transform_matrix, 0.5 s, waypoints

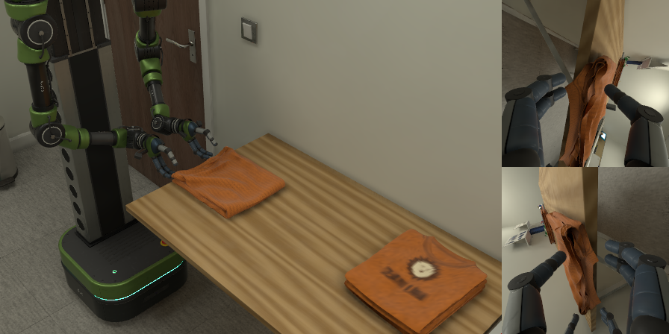R 352 72 801, 90 6 -43, -43 -3 -90, 55, tips 0 -37 146, 12 36 147, -12 36 147. L 350 259 802, 87 23 -43, 42 11 90, 55, tips 0 37 146, 12 -36 147, -12 -36 147. Base. Camera 1899 -969 2109, -60 56 -58, 68 73 0
right matrix: 0.069 -0.430 0.900 0.352 -0.998 -0.034 0.060 0.072 0.004 -0.902 -0.431 0.801; gripper: 0.055; thumb: 0.000 -0.037 0.146; index: 0.012 0.036 0.147; middle: -0.012 0.036 0.147
left matrix: -0.259 0.419 0.870 0.350 0.966 0.115 0.232 0.259 -0.003 0.901 -0.434 0.802; gripper: 0.055; thumb: 0.000 0.037 0.146; index: 0.012 -0.036 0.147; middle: -0.012 -0.036 0.147
base: 0.000 0.000 0.000

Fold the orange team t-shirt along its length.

right matrix: 0.069 -0.357 0.931 0.360 -0.998 -0.027 0.064 0.081 0.003 -0.934 -0.358 0.785; gripper: 0.056
left matrix: -0.279 0.347 0.895 0.356 0.960 0.100 0.261 0.262 0.001 0.932 -0.361 0.784; gripper: 0.056
base: 0.000 0.001 0.000
